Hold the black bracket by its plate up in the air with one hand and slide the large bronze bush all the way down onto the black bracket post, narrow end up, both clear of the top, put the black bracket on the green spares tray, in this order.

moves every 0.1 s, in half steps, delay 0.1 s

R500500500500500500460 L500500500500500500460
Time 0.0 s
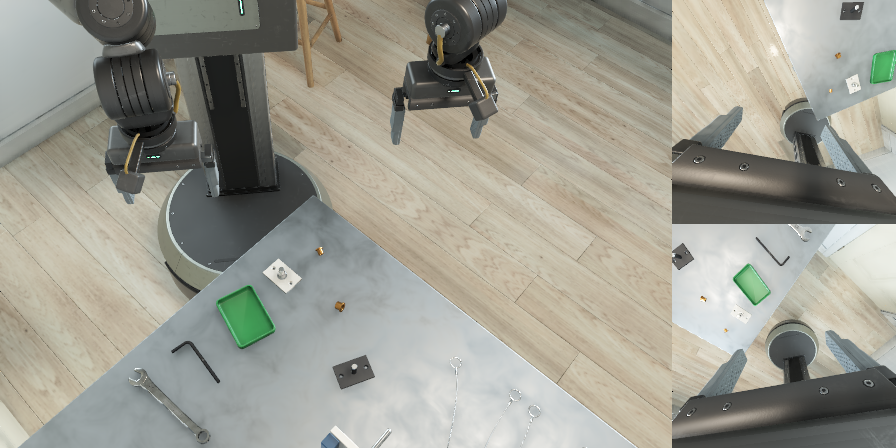C557 R446680376500600500401500489110e398590421 L542671396500600500401500488110e565596455

R500500500501508498460 L496504498500504500460
R503502499502518496460 L493510495501512498460
R505504498506538492500 L490518489501520498460
R507508494509560489460 L486524483501526498460
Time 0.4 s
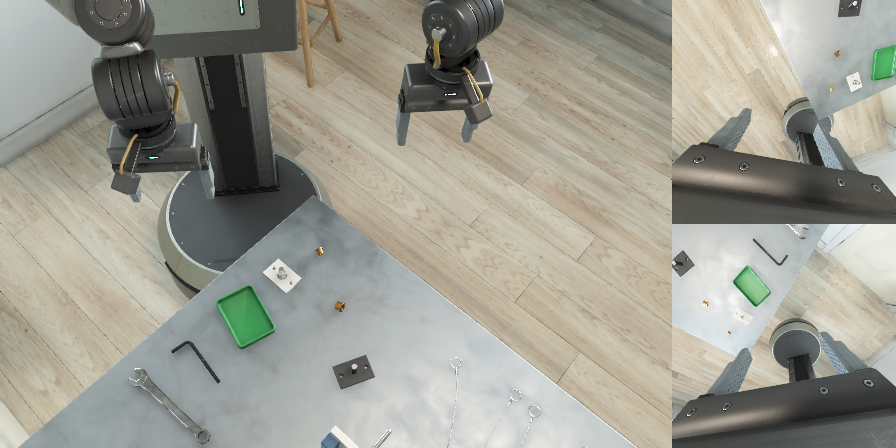C557 R447681376502600501400502498087e397590420 L542672395501600500400501494080e564596454

R508510492511576485460 L481532479502536496460
R509510493512584483460 L476538474502544494471
R509508493514586482500 L473544473504548495500
R510508491516584483500 L472546470504550495500e468508458
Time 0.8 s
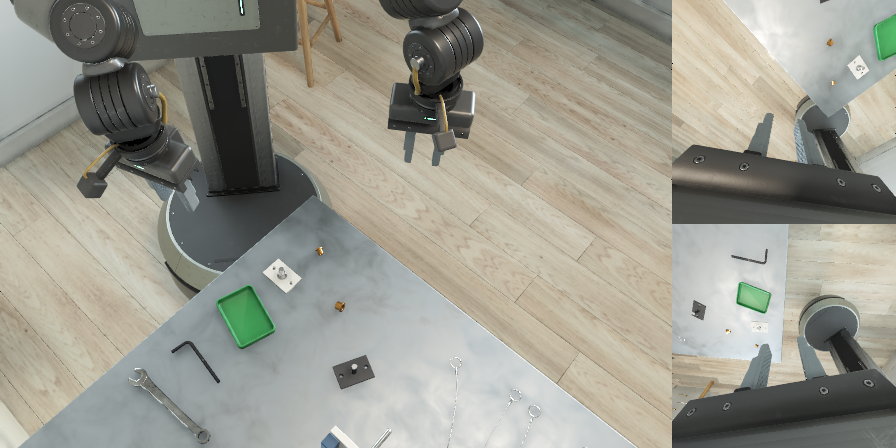C557 R449683374515599505415510552030e389596412 L537679391504600501402503522030e561598447

R512510492518586484500 L472548468502554494500e466510459
R512510492520586485500 L472548468502556496500e468516458
R512508492522584484500 L473548471502554496500e478530455
R512508492526582485500 L472548470502554494500e477532453
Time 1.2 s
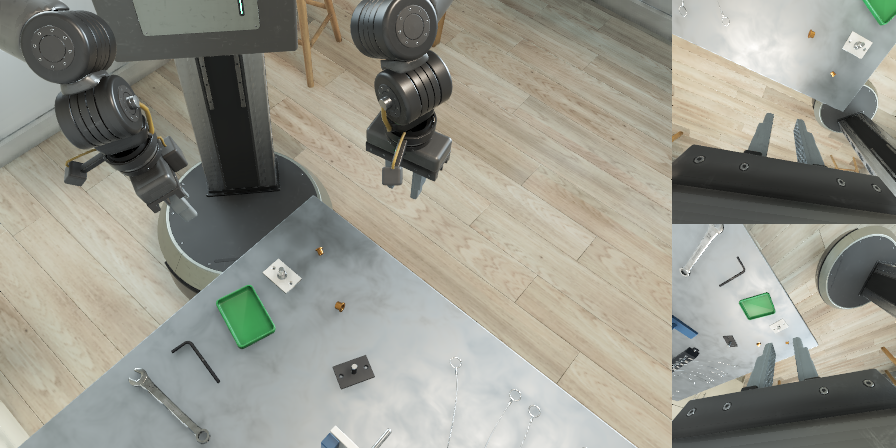C557 R451685372529596504463507593026e378604405 L532689384508600502419505558030e554601438

R510508491529580484500 L472550468502554494500e474534454
R510508491531582483500 L473550467502554494500e475536457
R509508493533580484500 L471548468502554494500
R509508493536578483500 L470546469503554497500
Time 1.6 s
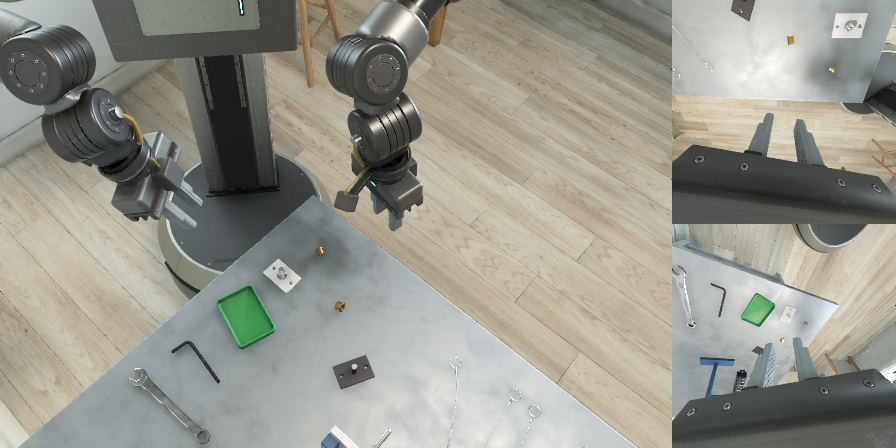C557 R454686371542591503521487597026e369613400 L526700377512599500448506585030e548608428

R512506492540576483500 L472548470503554497500e473538462
R512508492545576482500 L472548468502554494500e475542463
R512508492547572483500 L473550467502554494500e473540467
R510508491549570482500 L471548466502554494500e472542468
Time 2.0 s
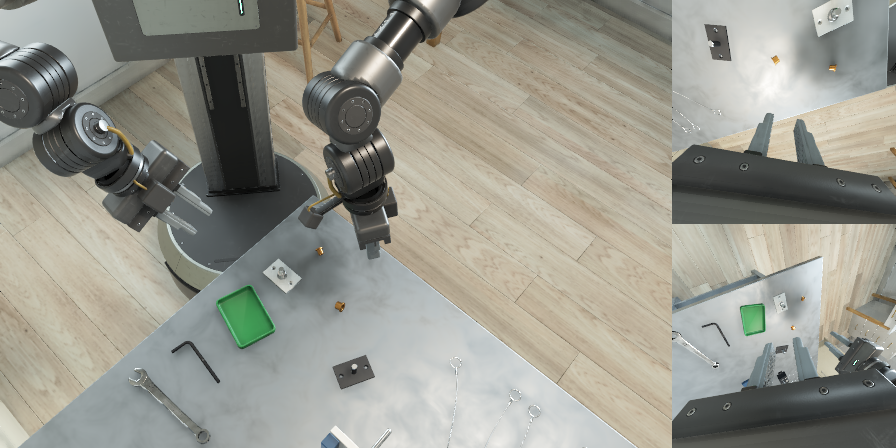C557 R456688369554584502564457563026e362624396 L520710370515599497485505599030e542616420

R510506491551570483500 L471548468502554494500
R509506493554568482500 L472546470502552496500e475540472
R509506493554566482500 L474542474502548496500e480538476
R510506491556566481500 L478538475502542496500
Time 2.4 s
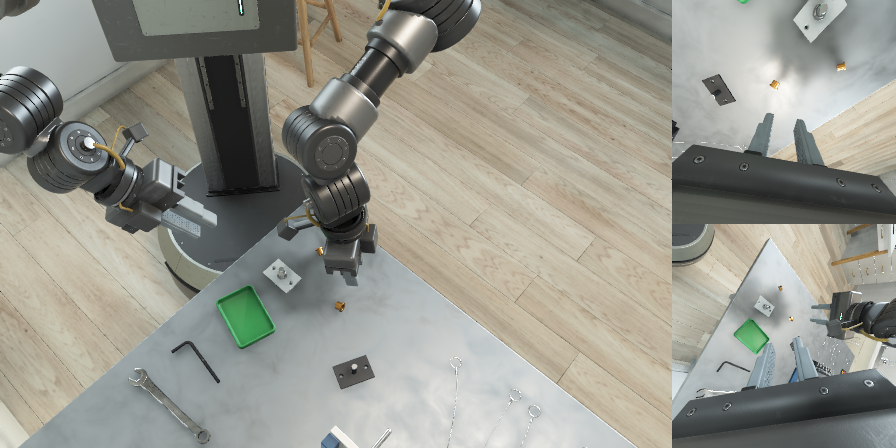C557 R458689367566575502575434505026e356636393 L514720364517598494524502597030e536624414

R510506491551560483500 L481530479502534496500
R508506492546552485500 L485524485501528498500e490526489
R507504494533540488500 L488518488501522498500e500530491
R506502496523526493500 L493514491500516500500e499522493
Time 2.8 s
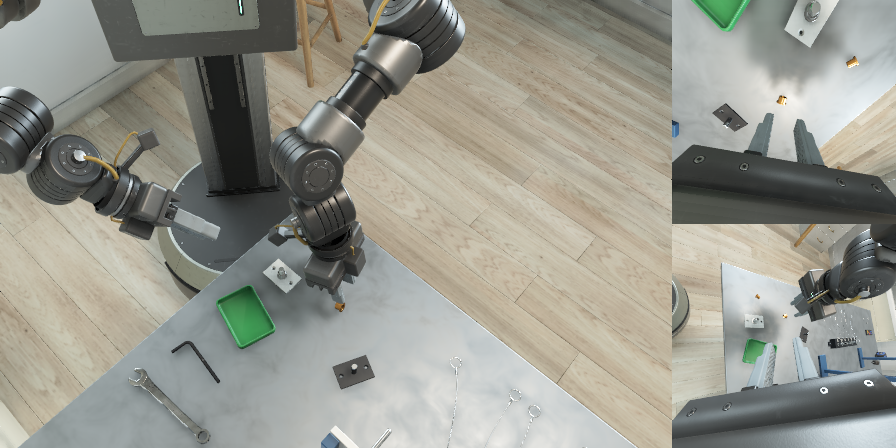C557 R460691365575566498556435449026e351649392 L510727359517598491548500588030e531632409

R503500499511514496500 L496508494500510500500e494504498
R500502500505506498500
hold
hold
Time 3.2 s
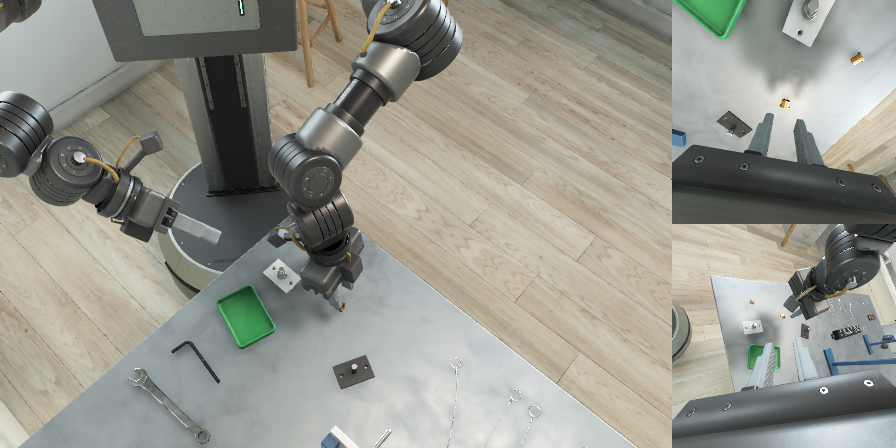C557 R460691365576565496551437442026e350651392 L509728358517598490552500585030e531633409

L500502500
L503514497
L506528496
L509542495498500499500
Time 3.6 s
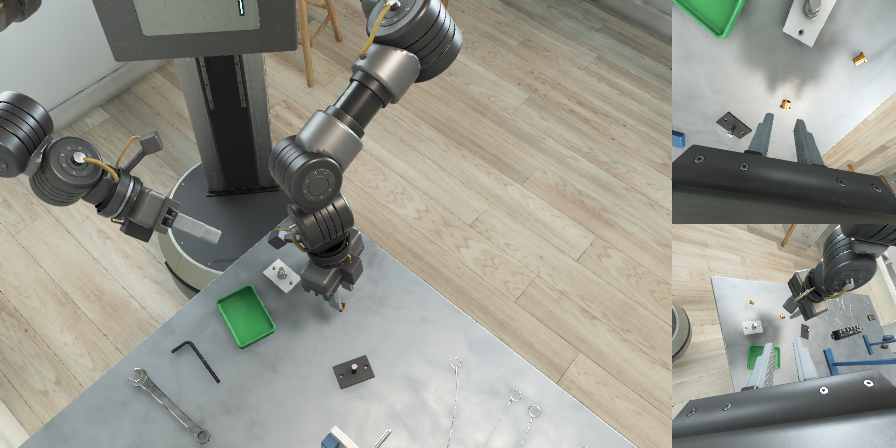C557 R460691365576565496551437442026e350651392 L509730358517598490552500585030e531634409

L511548494
L509542495
L506528496
L503512499
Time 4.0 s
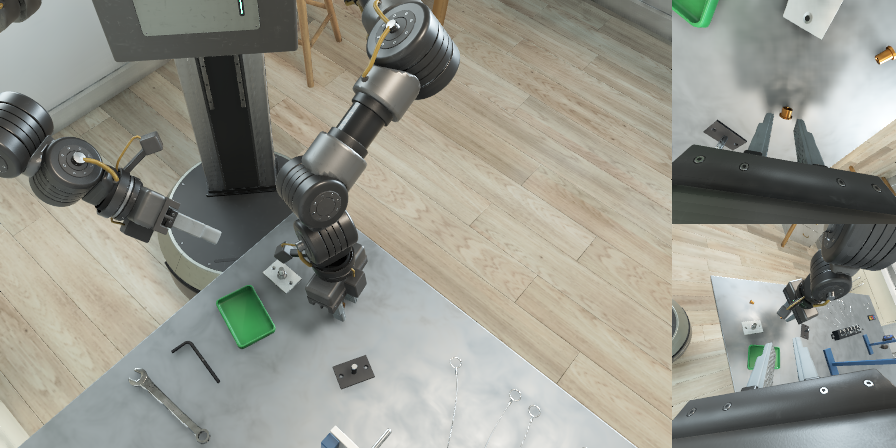C557 R460691365576565496551437442026e350651392 L511740357517598490552500585030e531641407

hold
R499498502 L499500502
hold
L500500500500500500470
hold
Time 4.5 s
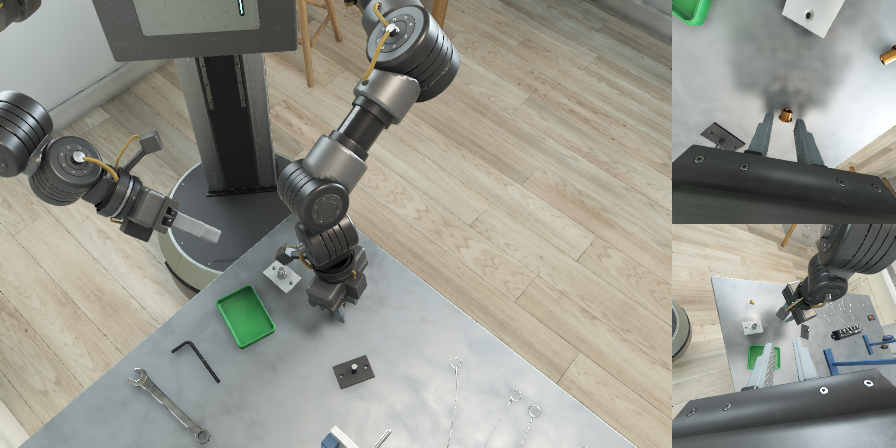C557 R460691365576565496551437442026e350651392 L511740357517598489552500585030e531641407

hold
R500500500
L500496500
R504502500510506498500 L500484500
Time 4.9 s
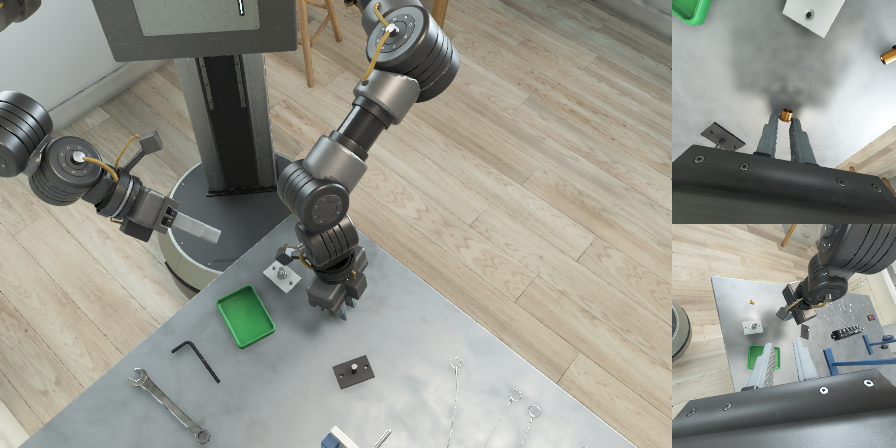C557 R460691365576565496551437442026e350651392 L511740357517598489552500585017e531641407

R512504498524512495500 L499468502
R523508497544522489500e513524495 L497446501502492505500
R531510494563532486500e519540491 L497430503506480511500
R535510494573538484500 L492432508512458523500
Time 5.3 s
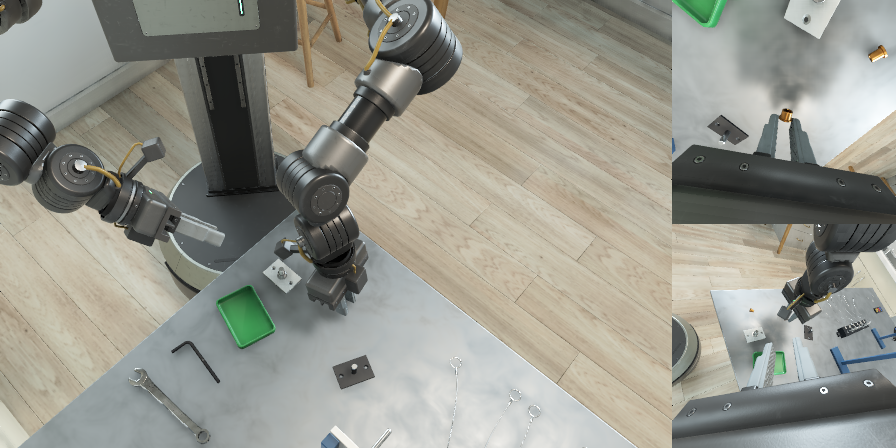C557 R463692364579562501543446427026e352654392 L511734357516598490550501587017e532637408

R538510493575540483500 L487446510516438533500
R539514491577540483500 L484460511517428540500
R540510489578540482500 L483462508517426540500
R540510489578540482500 L484460506517424540500
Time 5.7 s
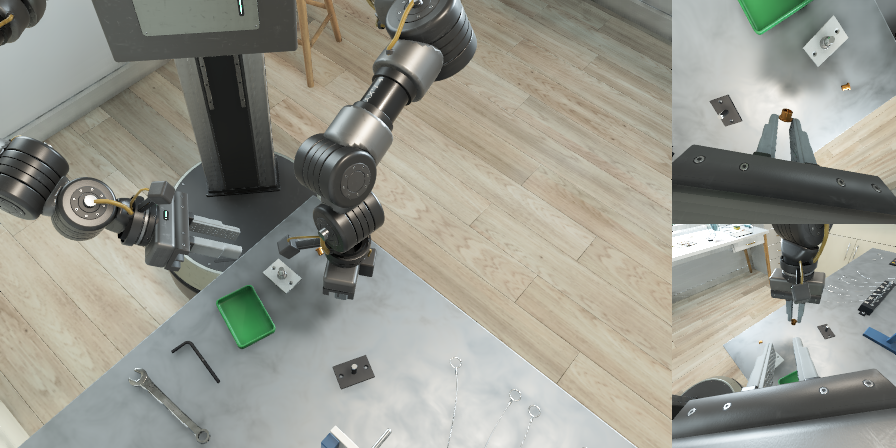C557 R470694363587549508514491401026e357667390 L509721359496600502513499599017e538635411

R538510488577540483500 L484460506517426540500e566518524
R536510487577540483500 L485460504517428540500
R538510488578540482500 L486460503517428540500
R539512484578542482500 L488464502515436537500
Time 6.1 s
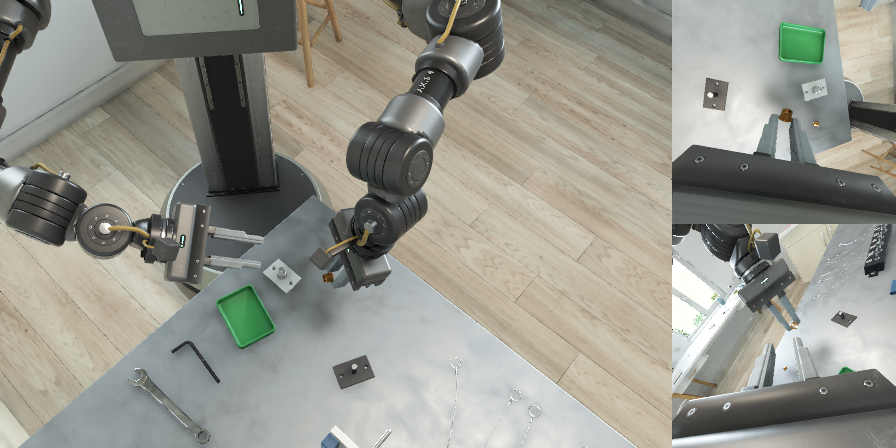C557 R479696360594534505488546412026e362682392 L505713360465594503462483591017e552639416

R540512483575540483500e530564517 L489468500512448532500
R548514486561532485500 L491478500508464521500
R556514487546524489500 L494486499505476513500
R549512493525514493500 L497494501
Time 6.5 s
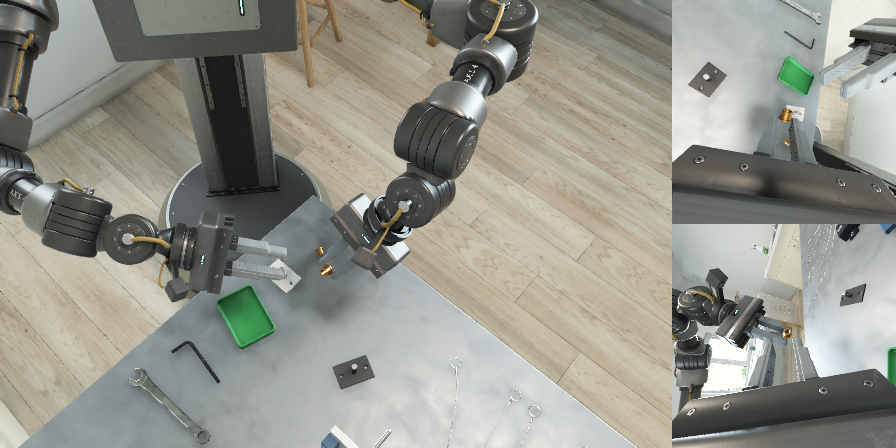C557 R488699357597523493477585453026e369696396 L503706360446584494436464568017e564647422

R533508495
R514504497 L500500500500500500500
hold
hold
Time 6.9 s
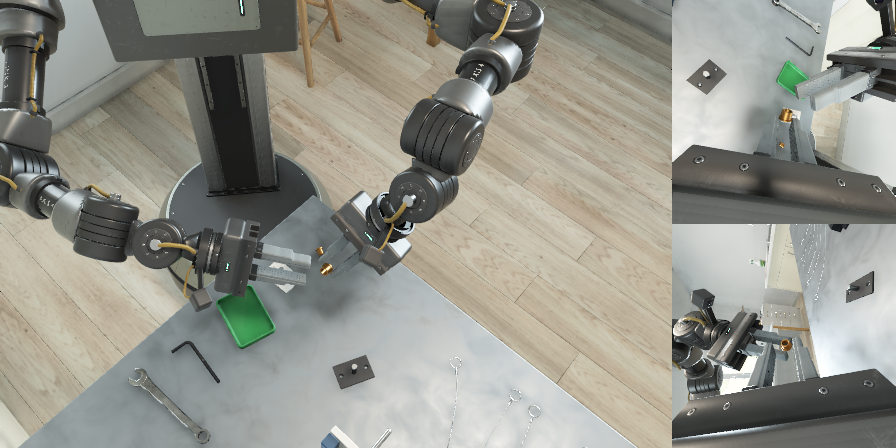C557 R495701355597521490477591465026e376699396 L503706360444582492434461564017e566648424

R501500503
R504500502
R511502500502498501500
R520504500
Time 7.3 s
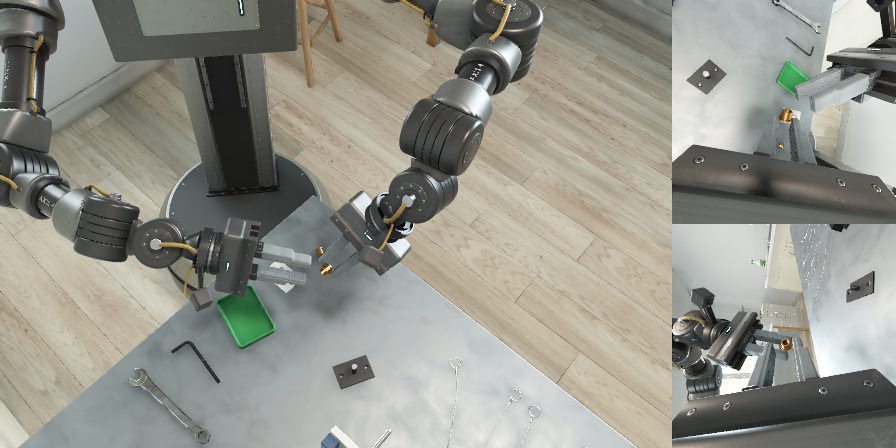C557 R496701356597521490477591464026e377699397 L503706360444582492434461564017e566648423

R526506500
R527508499502500501500
R525506498
R519504497
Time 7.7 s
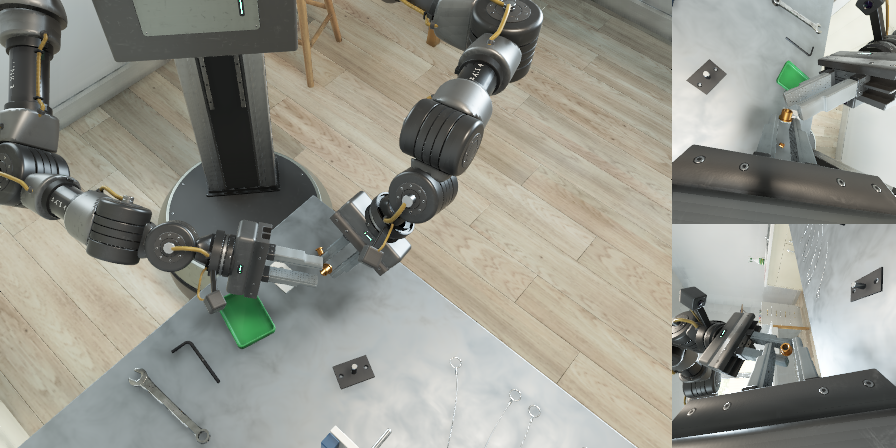C557 R500702355597521491477591465026e382698396 L503706360444582492434461564017e566648423

R511502500
hold
hold
hold
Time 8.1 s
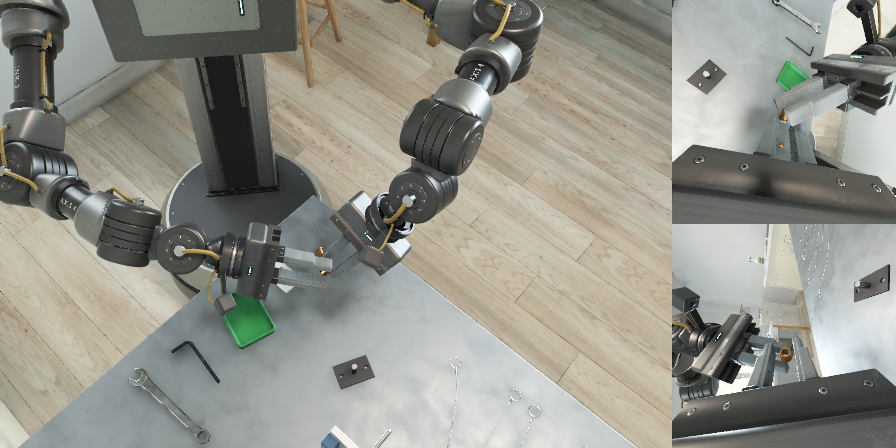C557 R503703355597521491477591466026e384698396 L503706360444582492434461564017e566648423

R500500500500500500474
hold
R500498500
hold
hold
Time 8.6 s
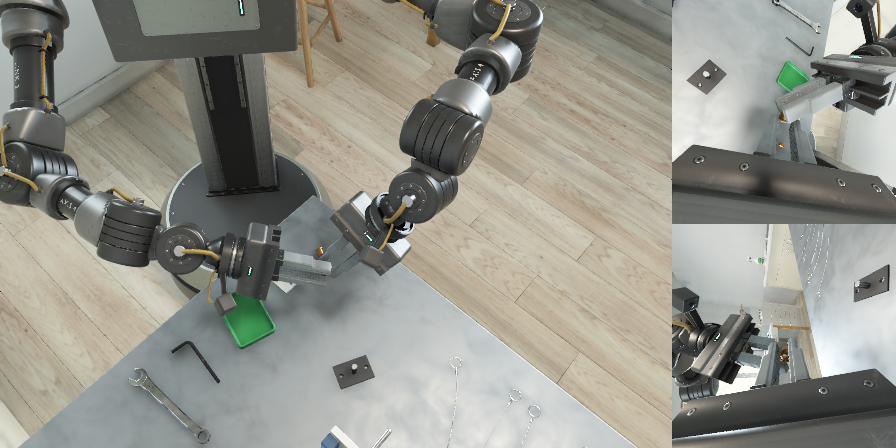C557 R503703355597522491477591466013e384698396 L503706360444582492434461564017e566648423

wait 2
L499500502500500500540
L499500502500500500540
L499500502500500500540
L500500500500500500540
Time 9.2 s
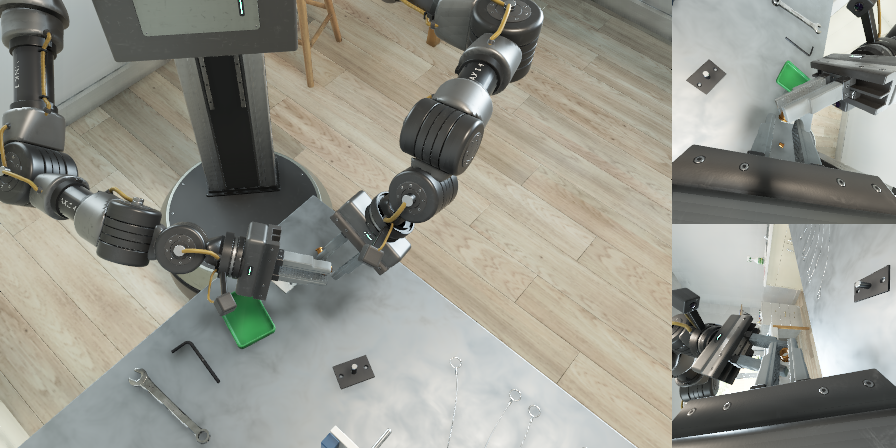C557 R503703355597522491477591466013e384697396 L503706360444582492434461564033e566648424

L498500499500500500528
hold
hold
hold
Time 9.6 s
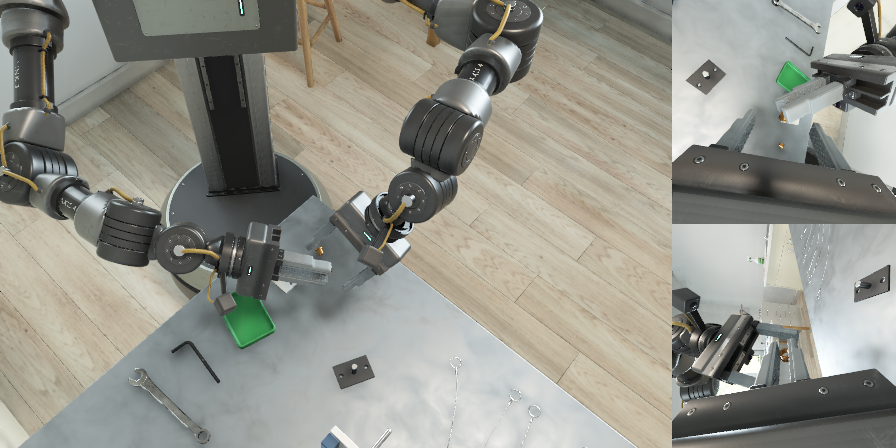C557 R503703355597521491477591466013e384697396 L503706360444582492434461564075e566648423

L502498501
L508488501
L519478502500498500500
L542472494498488495500
R497500501497500501500 L563474481498476490500
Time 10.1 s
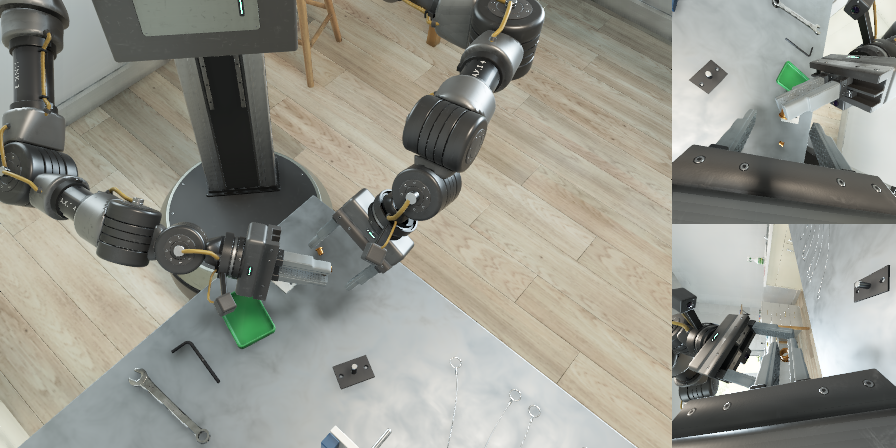C557 R503703355597521491477591466013e384697396 L505704360444582492433461564075e567647424

R491496500489496504500 L573498467495462487500
R482492501479492508500 L571526457493450482500e522506519
R465484500463486515500 L553544453492444479500e510512507
R451478503446480520500 L530550452492442479500e493518491
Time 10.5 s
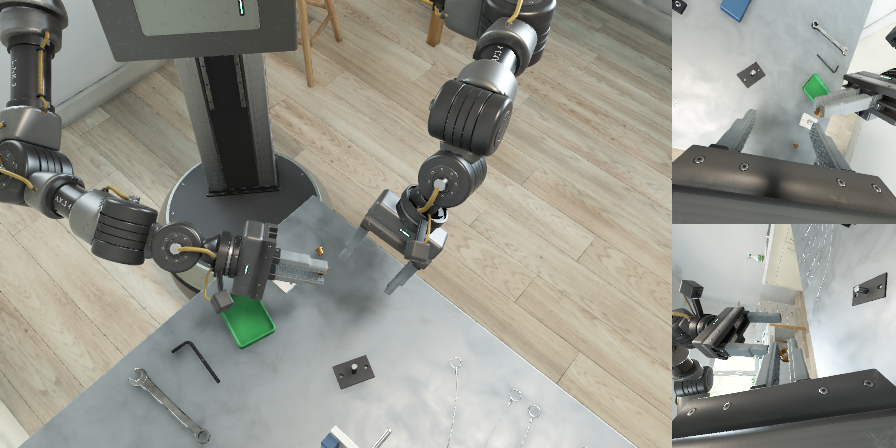C557 R501702355597524492475587458013e382695395 L519703354456587476416470545075e571645428

R436472501434476526500 L504556451492442479500e474524474
R435472500431474529500 L485560454492444479500e453520458
R435470500429472528500 L472562455492444479500
R437472499432474527500 L464562458492444479500
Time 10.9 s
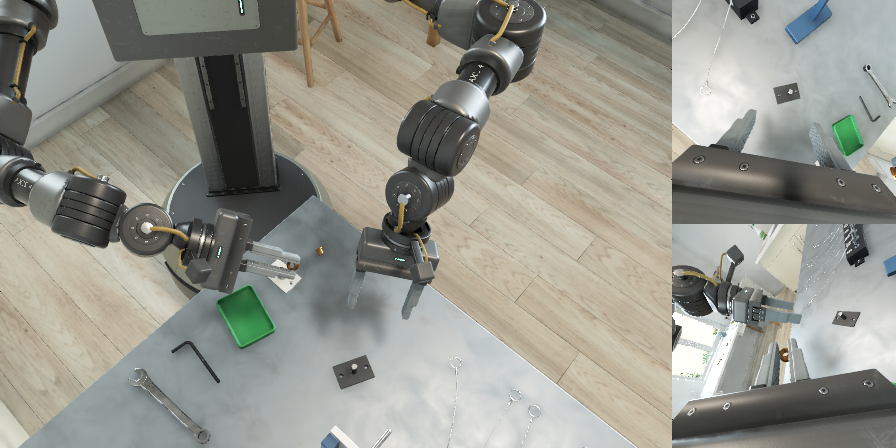C557 R489697355593537493472555421013e372682391 L522715344484589458401485508075e566649423

R444474498439478524500 L461556464493452482500
R455478498450482520500 L462548472493460486500
R470486500466488513500 L471534481496472489500
R482492501479492508500e486470498 L482522490497482492500
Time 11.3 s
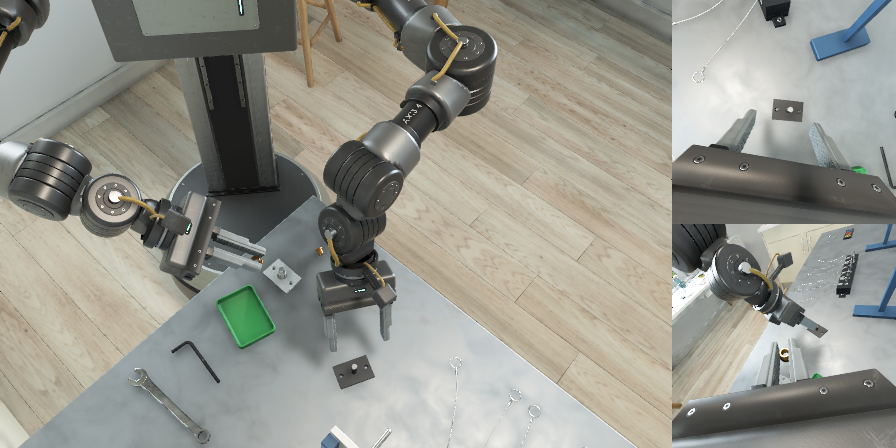C557 R478692355587549489482510402013e362669390 L515726336511588453404497473075e548654412

R491496500e492482499 L492510494
hold
R502500501500500500500
hold
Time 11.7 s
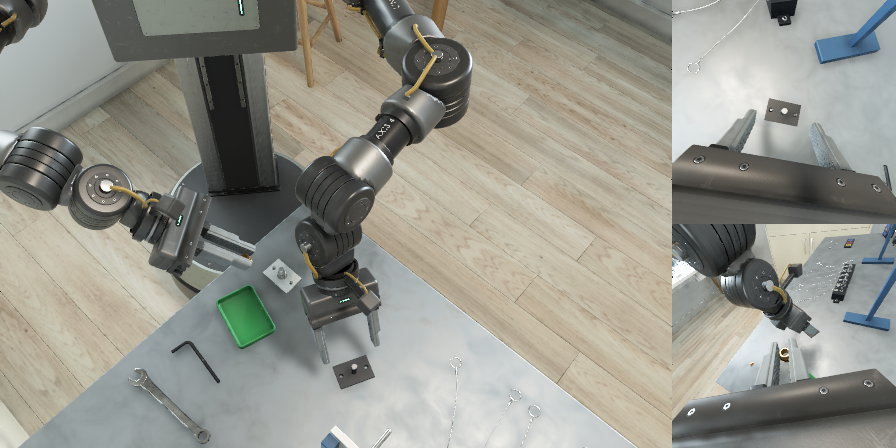C557 R475690355585551487485500401013e360665390 L512729334517587453406500466075e542656409

R500500500 L500502500
L502512494
L506526487
L507540479
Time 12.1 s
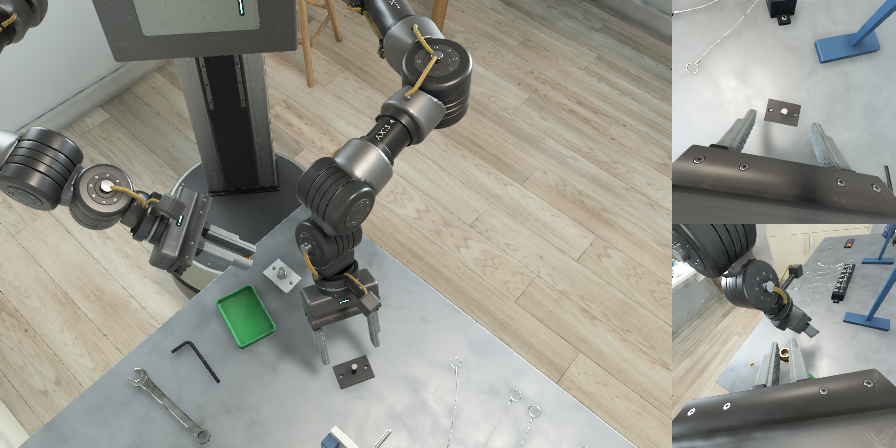C557 R475690355585551487485500401013e360665390 L512730334517586453406500466075e542657409

L509544475
L506538481
L504524486
L502512494
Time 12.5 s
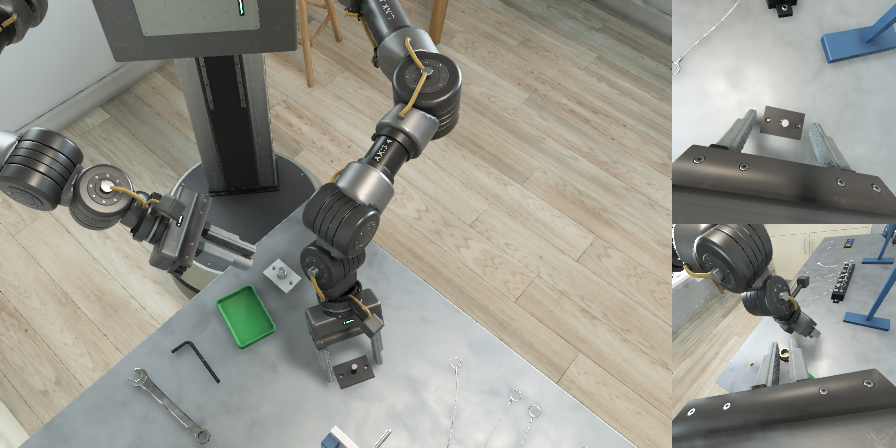C557 R475691355585551487485500401013e360665390 L514739329517587453406500466075e539662408

L501504498
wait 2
L500498500500500500460
L500498500500500500460
L500498500500500500460
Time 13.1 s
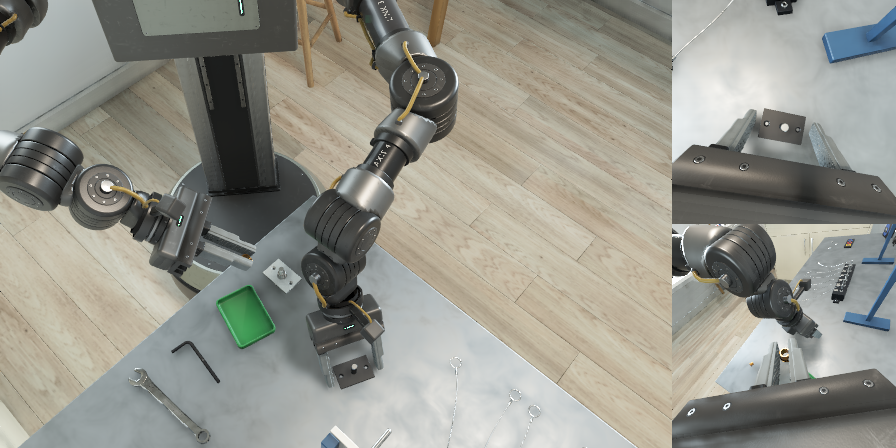C557 R475691355585551487485500401013e360665390 L514740328517587453406500466075e538664408

hold
L500500500500500500460
L500500500500500500490
L499492502500500500490
L499478502500500500490
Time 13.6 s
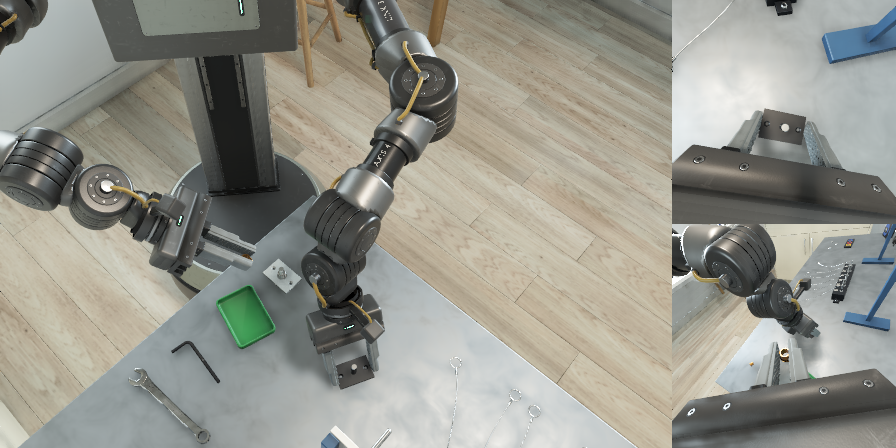C557 R475691355585551487485500401013e360665390 L514740328517587453406500466059e538664408

L497454501500504500500e506468501
L491432505500514500500e515450505
L479428513500536500500
L464440522500564500500
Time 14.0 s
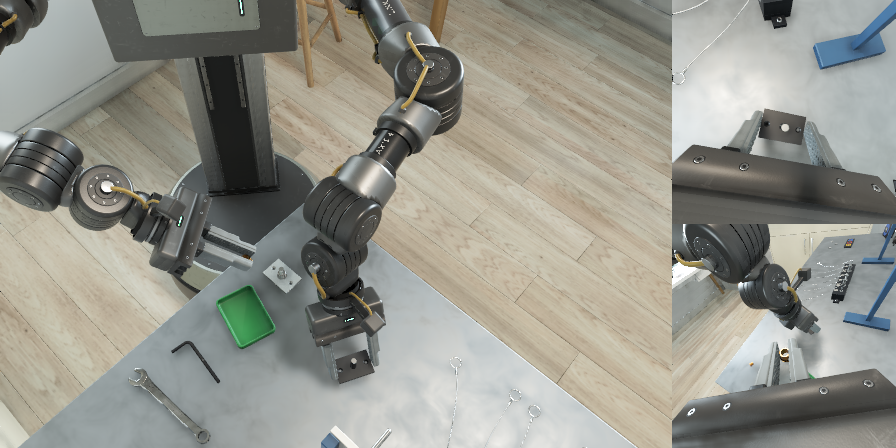C557 R475691355585551487485500401013e360665390 L513729329514586452404500473059e542655409

L455454528502582501500
L449462532501588503500
L448464534499588502500e543476525
L447464536500588500500
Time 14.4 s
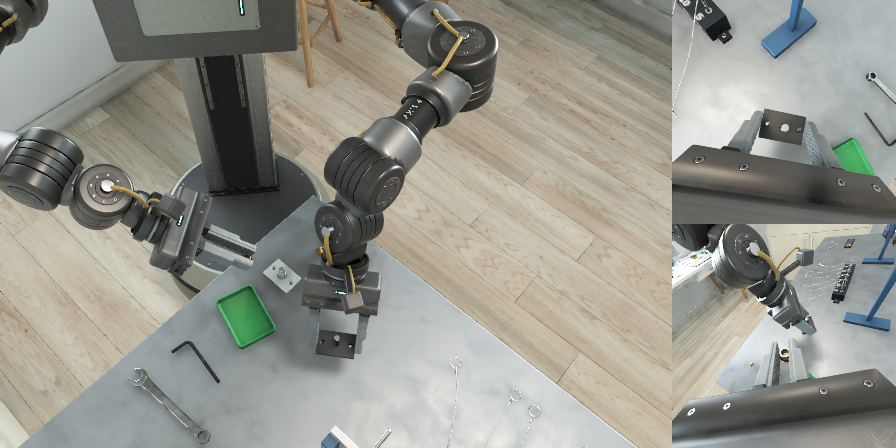C557 R475691355585551487485500401013e360665390 L505721334489587451402500522059e551651414

L448464539500590500500
L450466539501590503500
L455464539501588503500
L454464541500588500500
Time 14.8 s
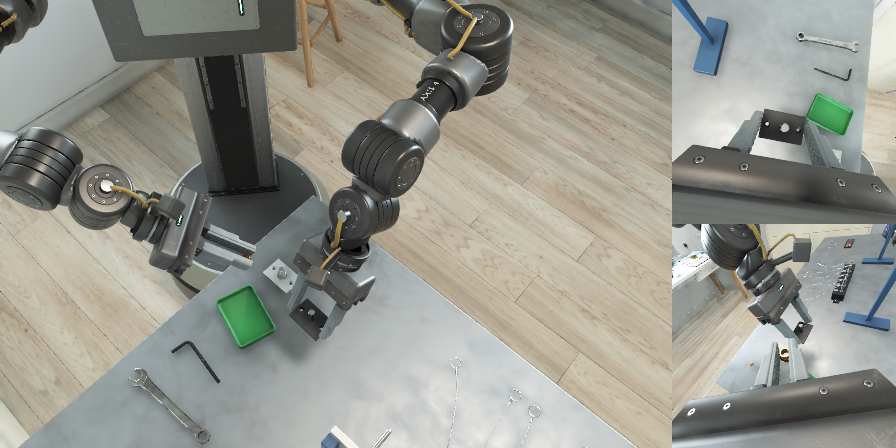C557 R475690355585551487485500401013e360665390 L494714342462587467435500576059e555646416

L451466542500588500500e445454481
R497504501 L445466541500586500500e425450476
R497510501 L440470537500570500500e421458476
R498512499 L434480530500544500500e434474482
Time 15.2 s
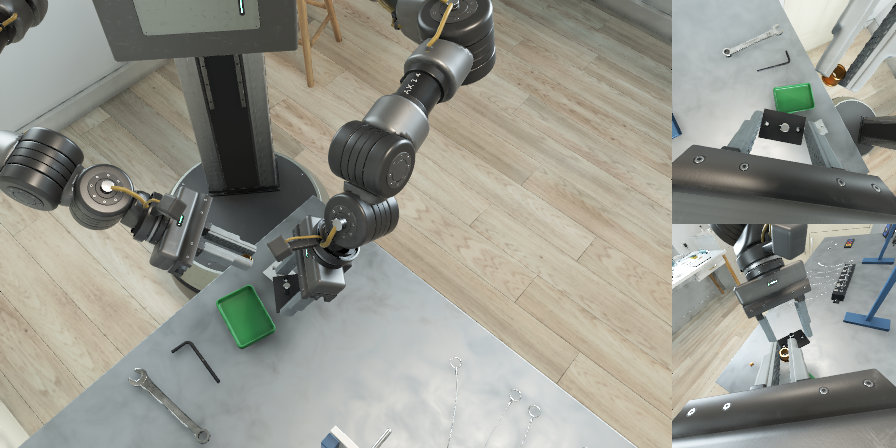C557 R475691355585551487485500401013e360665390 L484706351450587496493501600059e544638412

R500508500 L442490518500522500500
R502506501 L458498510502508501500
R502506501 L478498506
R502506501 L490500502
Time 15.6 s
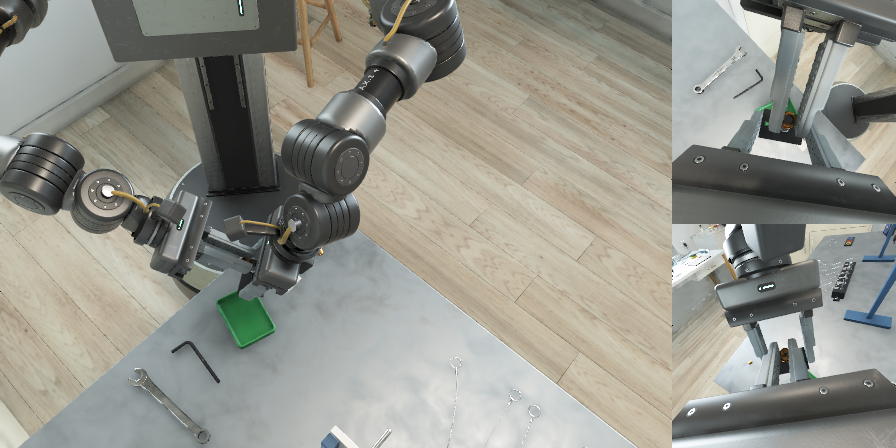C557 R475693355585551487485500401013e360667390 L472704355451587507515500599059e534634409

R500504500
R499502502
hold
hold
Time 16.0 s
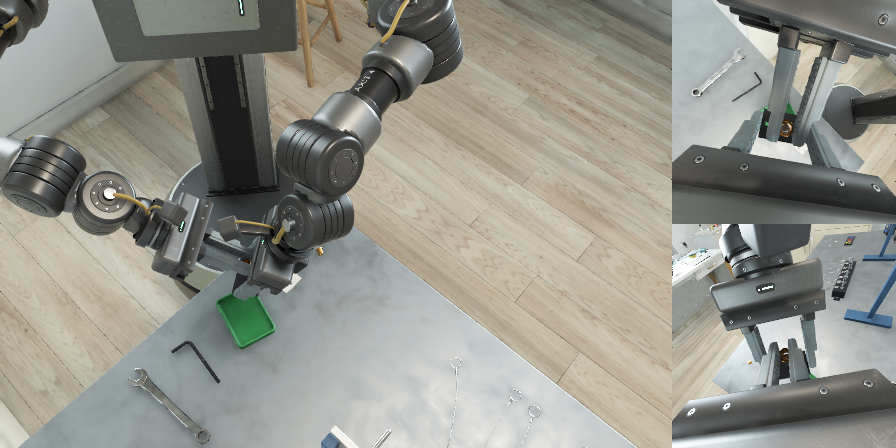C557 R475694355585551487485500401013e360667390 L471704355450587508515500599059e533635409

hold
R500504500
R500508500501500503500
R500510500
R502508501
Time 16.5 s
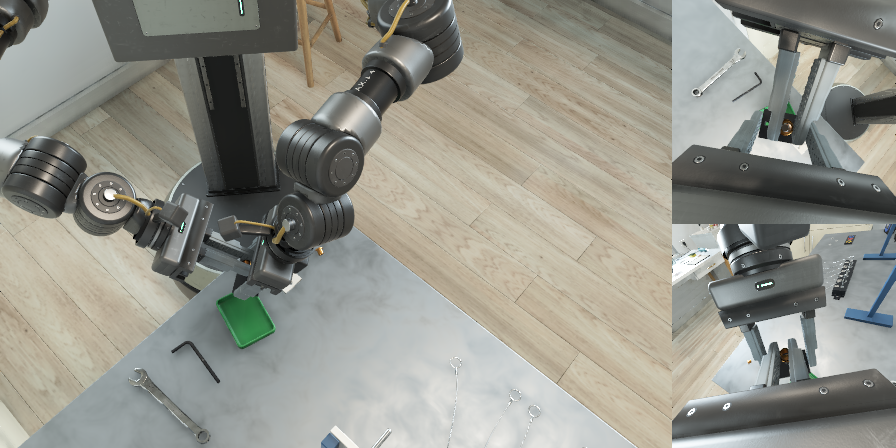C557 R475695355585551487485500401013e360668390 L471704355450587508515500599059e533635409

R501510503
R499510502
hold
hold
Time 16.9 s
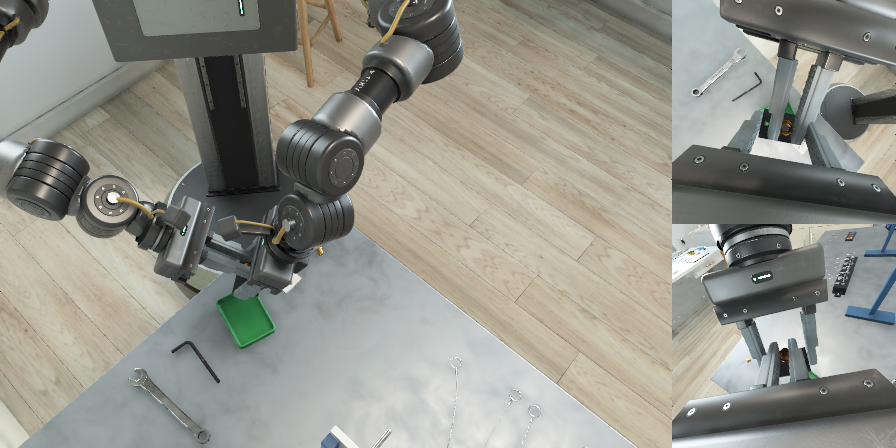C557 R475697355585552487485500401013e360669390 L471704355450587508515500599059e533635409

hold
R500508500
R500516500
R500520500
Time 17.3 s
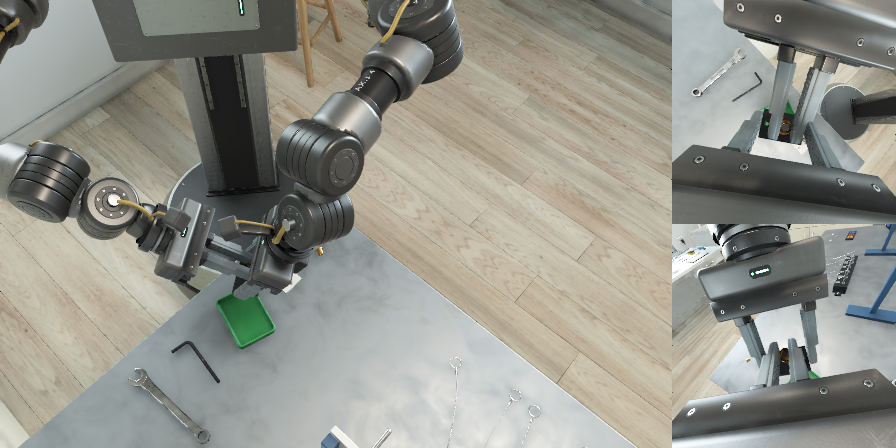C557 R475698355585552487485500401013e360669390 L471704355451587508515500599059e533635409

R500520500
R499516502
R499514502
hold
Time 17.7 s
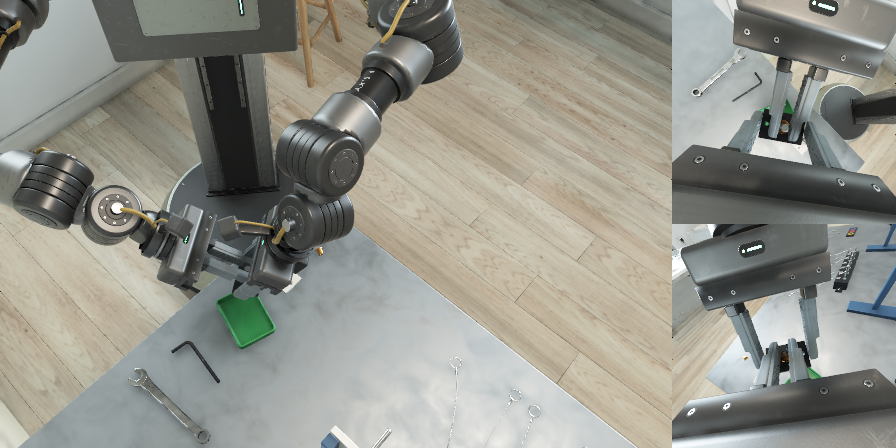C557 R475702355585552487485500401013e360672390 L471704355450587508515500599059e533635409

hold
hold
R500502500501500503510
hold
hold
